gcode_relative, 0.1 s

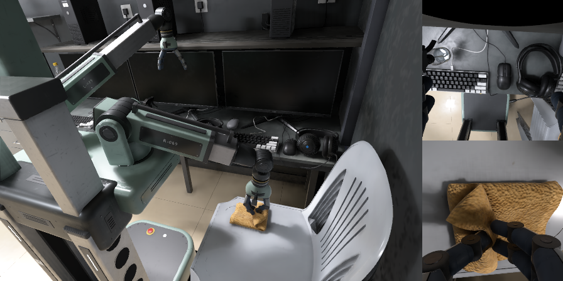R 153 -579 703, 0 10 -99, -4 99 10, 0, tips 0 -9 146, 12 6 147, -12 6 146. L 634 -44 1112, 0 0 -100, 0 -100 0, 126, tips 0 75 145, 12 -74 147, -12 -74 147. Camera -469 -697 1433, 77 34 -54, 34 -93 -9

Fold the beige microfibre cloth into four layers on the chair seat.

T1 G91 G1 X-0.1 Y5.8 Z0.4
